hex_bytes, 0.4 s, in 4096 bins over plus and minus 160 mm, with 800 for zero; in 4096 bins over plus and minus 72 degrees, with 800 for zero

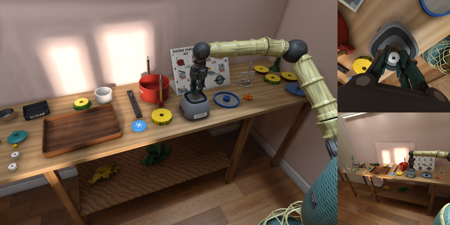R 167 657 973, 0 100 0, 80 0 -61, 25. Base. Camera 816, 1 65 76, 100 -2 0

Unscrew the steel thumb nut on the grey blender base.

8008008008088012F3DC2800800800
